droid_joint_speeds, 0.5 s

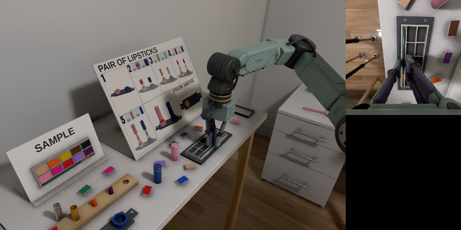R joints 43 107 -78 122 -69 91 -11, 591 138 29, 0 0 -100, 100 2 0, 11. Torso joints 573. Base. Camera 273 775 529, 52 -68 -51, -78 -62 2

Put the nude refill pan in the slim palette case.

[-0.03, 0.01, 0.24, -0.12, 0.12, 0.22, -0.63, 0.91, 0.000, 0.000, 0.000, 0.000]
